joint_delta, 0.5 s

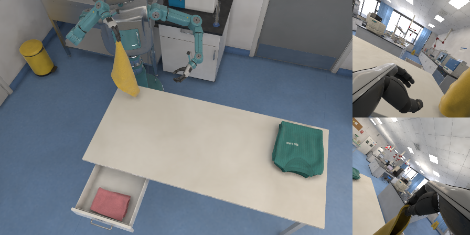R joints 108 13 -49 106 46 -98 55, 479 9 1408, 54 21 -82, 76 29 58, 0, tips 12 40 126, 21 52 126, 10 54 127. L joints 17 73 -31 87 161 -43 -24, 466 341 1001, 1 -94 -34, -100 -1 0, 45, tips 15 -17 124, 21 -77 125, 4 -77 125. Torso joints 348. Base. Camera 1844 294 2678, -52 2 -85, 8 100 -3

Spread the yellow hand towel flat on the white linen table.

R500500500498500500499500t508543479i497474486m495484491 L502499499498498499501501t500500500i500500500 B528632393
